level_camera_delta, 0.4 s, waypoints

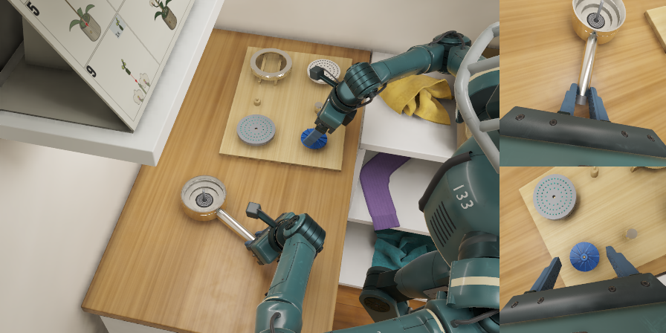R 157 1009 886, -37 91 18, 42 -1 91, 84. L 11 1055 602, -42 81 40, 69 0 73, 22. Base. Camera 1077, 0 80 61, 100 0 0

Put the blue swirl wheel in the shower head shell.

R500518500500516500500 L500500500500500500478 B500500500
